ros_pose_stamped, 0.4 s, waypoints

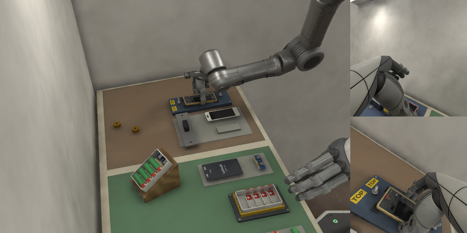R 254 -643 31, 7 -5 -100, -51 -86 1, 55, tips 13 14 134, 26 85 136, 7 85 135, -11 47 60. L 610 68 340, 53 -61 -59, -85 -35 -40, 104, tips 9 10 133, 25 -112 135, 7 -113 135, -11 -113 131. Base. Camera 1149 425 944, -48 -66 -58, -76 64 -10
right_pose: {position: {x: 0.2544, y: -0.6430, z: 0.0308}, orientation: {x: 0.964, y: -0.264, z: 0.040, w: 0.015}}
right_gripper: {position: 0.0546}
right_thumb: {thumb_x: 0.0127, thumb_y: 0.0145, thumb_z: 0.1338}
right_index: {index_x: 0.0255, index_y: 0.0852, index_z: 0.1356}
right_middle: {middle_x: 0.0071, middle_y: 0.0854, middle_z: 0.1355}
right_ring: {ring_x: -0.0107, ring_y: 0.0469, ring_z: 0.0600}
left_pose: {position: {x: 0.6104, y: 0.0681, z: 0.3403}, orientation: {x: 0.688, y: -0.566, z: 0.448, w: 0.075}}
left_gripper: {position: 0.1037}
left_thumb: {thumb_x: 0.0088, thumb_y: 0.0099, thumb_z: 0.1331}
left_index: {index_x: 0.0249, index_y: -0.1125, index_z: 0.1348}
left_middle: {middle_x: 0.0065, middle_y: -0.1125, middle_z: 0.1353}
left_ring: {ring_x: -0.0113, ring_y: -0.1132, ring_z: 0.1313}
base: {forward: 0.0000, left: 0.0000, turn_left: 0.000}

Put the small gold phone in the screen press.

right_pose: {position: {x: 0.2543, y: -0.6431, z: 0.0301}, orientation: {x: 0.963, y: -0.264, z: 0.045, w: 0.016}}
right_gripper: {position: 0.0571}
right_thumb: {thumb_x: 0.0126, thumb_y: 0.0132, thumb_z: 0.1339}
right_index: {index_x: 0.0255, index_y: 0.0862, index_z: 0.1356}
right_middle: {middle_x: 0.0071, middle_y: 0.0864, middle_z: 0.1355}
right_ring: {ring_x: -0.0107, ring_y: 0.0470, ring_z: 0.0600}
left_pose: {position: {x: 0.6110, y: 0.0680, z: 0.3402}, orientation: {x: 0.688, y: -0.566, z: 0.449, w: 0.075}}
base: {forward: 0.0000, left: -0.0003, turn_left: 0.000}
